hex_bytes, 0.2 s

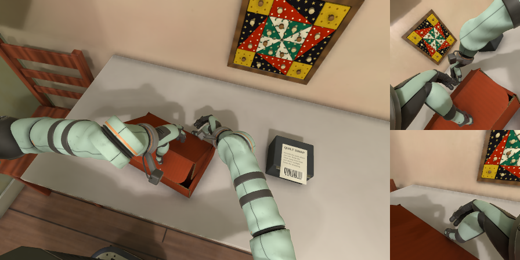R 39 590 381, -64 74 21, 32 0 95, 16, tips 14 26 104, 18 55 105, 3 55 105. L -29 499 260, 9 100 4, -60 8 -80, 66, tips 11 3 104, 17 -77 106, 3 -75 105. Base. Camera 659, 5 84 54, 100 -6 0

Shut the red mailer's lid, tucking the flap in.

7E67F97E67F4803812C5F7F28028098008008008008008007FF7F086C8057FB7DF60580883080280080F800800800800800800800
